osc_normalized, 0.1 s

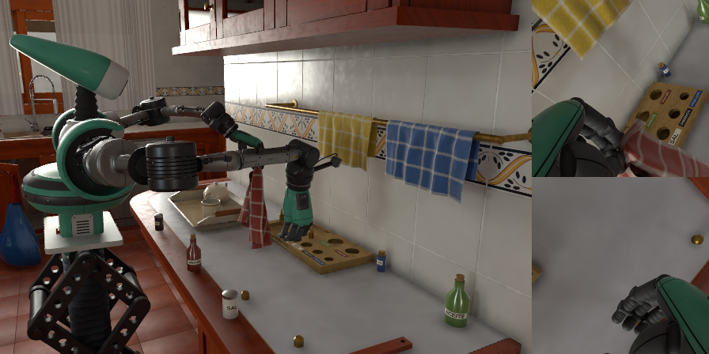R 459 -355 197, 0 76 -65, -1 -65 -76, 33, tips 15 22 125, 21 71 125, 4 71 125, -12 72 122, -28 74 110. L 501 -43 280, 12 -7 -99, -85 51 -14, 0, tips 12 -52 119, 21 -57 126, 3 -57 126, -13 -50 122, -28 -52 109. Base. Camera -86 -1313 591, 43 87 -23, 90 -45 -1

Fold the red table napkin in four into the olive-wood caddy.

[0.000, 0.000, 0.000, 0.000, 0.000, 0.000, 0.31, 0.000, 0.000, 0.000, 0.000, 0.000, 0.000, 0.000, 0.000, 0.000, 0.000, 0.000, 0.000, 0.000, 0.000, 0.000, 0.016, 0.028, 0.009, -0.010, -0.015, 0.097, 1.00, 0.000, 0.000, 0.000, -0.003, 0.006, 0.001, 0.000, 0.000, 0.000, 0.000, 0.000, 0.000, 0.000, 0.000, 0.000, 0.000, 0.000, 0.000]
